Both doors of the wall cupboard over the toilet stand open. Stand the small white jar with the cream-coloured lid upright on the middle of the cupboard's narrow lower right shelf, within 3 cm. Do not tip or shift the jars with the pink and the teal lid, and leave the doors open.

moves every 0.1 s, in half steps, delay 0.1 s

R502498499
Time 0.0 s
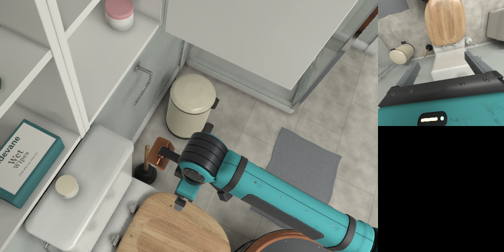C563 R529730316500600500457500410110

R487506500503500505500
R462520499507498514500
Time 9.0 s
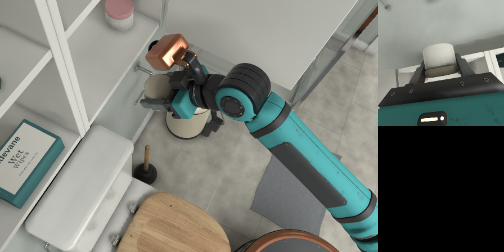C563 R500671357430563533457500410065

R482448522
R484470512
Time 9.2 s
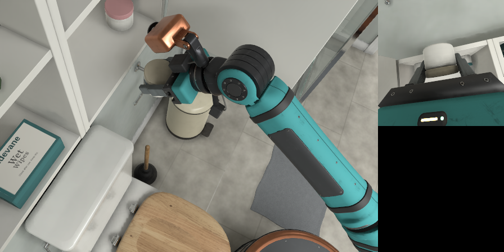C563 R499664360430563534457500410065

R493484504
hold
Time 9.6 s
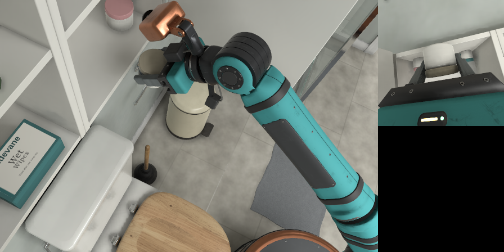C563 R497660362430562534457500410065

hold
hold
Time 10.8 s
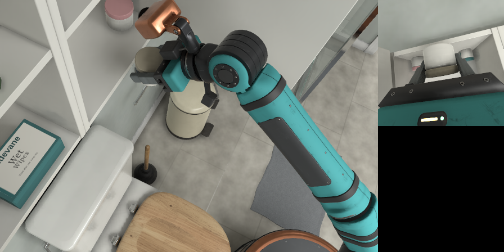C563 R493660364430562534457500410065

R421502534
R427502533
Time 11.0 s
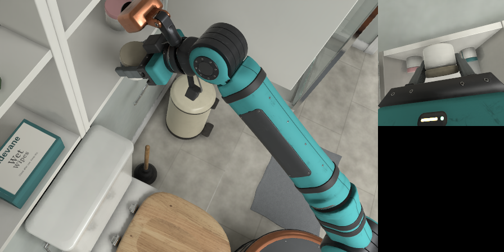C563 R485661368430563534457500410065

R434504530
R442506528
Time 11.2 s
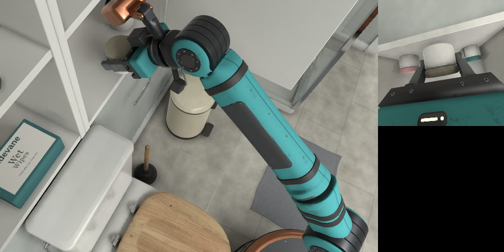C563 R477662371430563534457500410065

R451508522
R458510518
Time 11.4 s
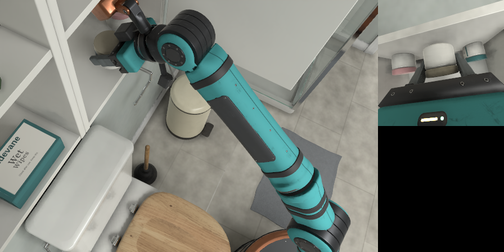C563 R472663374430563534457500410065

R470514512
R479518508
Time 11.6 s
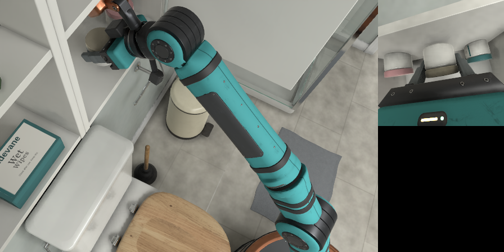C563 R467664376430563534457500410065

R492516502
R497512499
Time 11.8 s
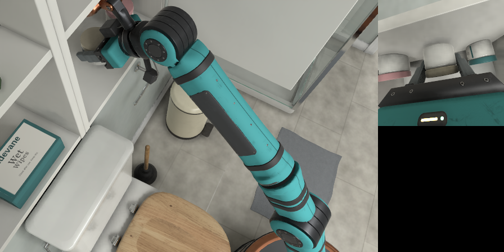C563 R465666378430562534457500410065

R501506497
hold
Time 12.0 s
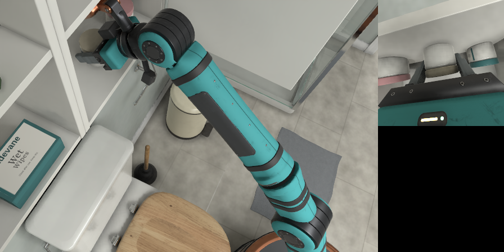C563 R464668378429562534457500410065

hold
hold
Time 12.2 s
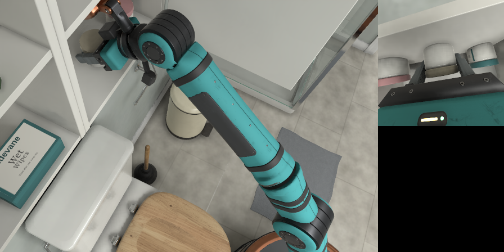C563 R464668378430562534457500410065

R501500497500500500521
hold
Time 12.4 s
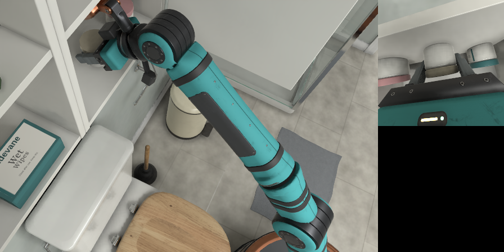C563 R464668378430563534457500410065

hold
hold
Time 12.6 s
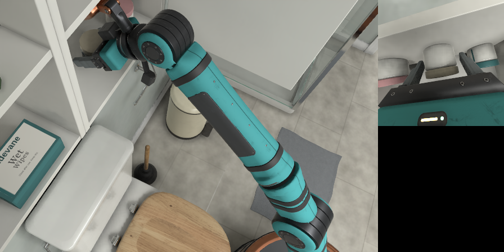C563 R464668378430563534457500410086

R510494493
R523490489
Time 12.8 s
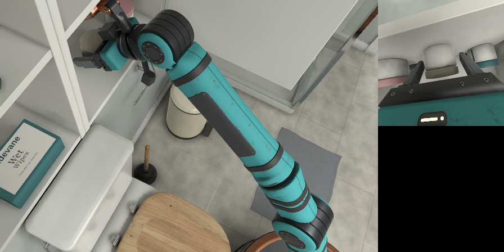C563 R464668378430563534457500410086

R541482480
R561476470
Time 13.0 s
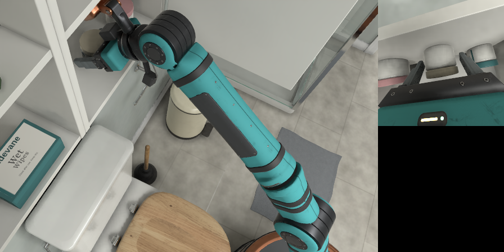C563 R465668377430563534457500410086

R575474461
R590474456
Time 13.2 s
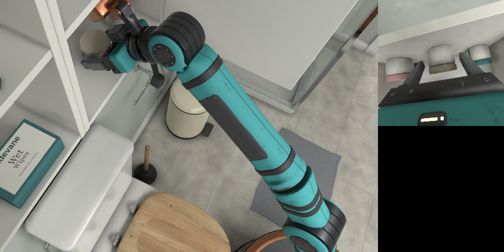C563 R471666375430563534457500410086

R597476453
R599478452
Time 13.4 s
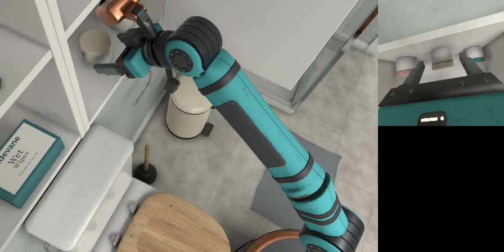C563 R478664371429562534457500410086

R592480455
R581484461
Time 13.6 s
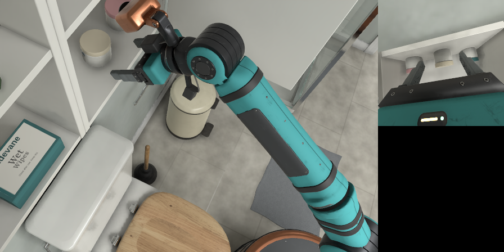C563 R488662366429562534457500410086

R565488468
R548492475
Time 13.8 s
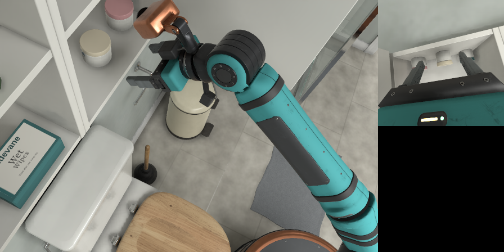C563 R496660363429562534457500410086

R531494482
hold
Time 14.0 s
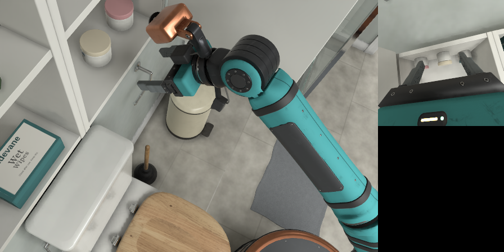C563 R501660360429562534457500410086

R507496496
hold
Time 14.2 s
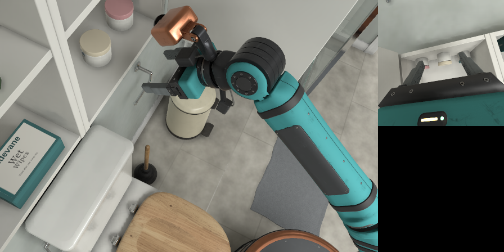C563 R502659359430562534457500410086

hold
hold
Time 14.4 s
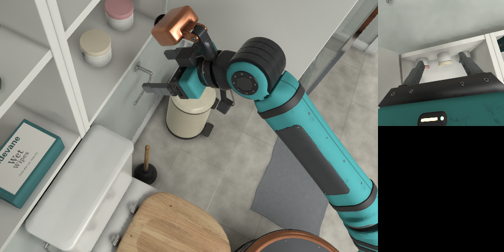C563 R502659359430563534457500410086

hold
hold
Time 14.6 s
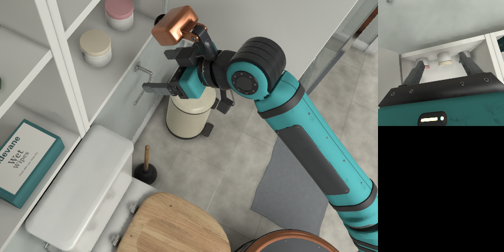C563 R502659359430563534457500410086

hold
hold
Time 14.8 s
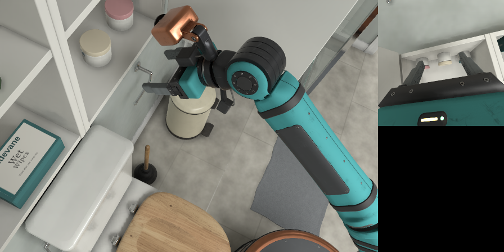C563 R502659359430563534457500410086

hold
hold
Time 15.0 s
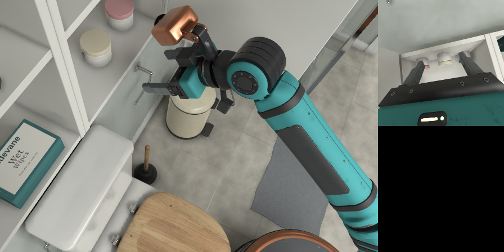C563 R502659359430563534457500410086

hold
hold
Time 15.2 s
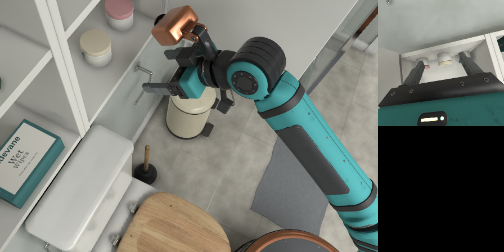C563 R502659359430563534457500410086

hold
hold
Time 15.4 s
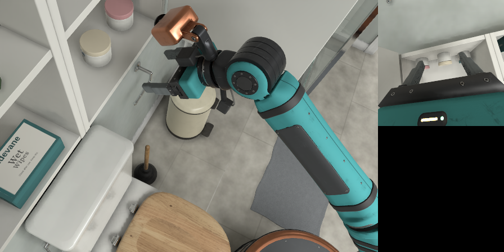C563 R502659359430563534457500410086

done
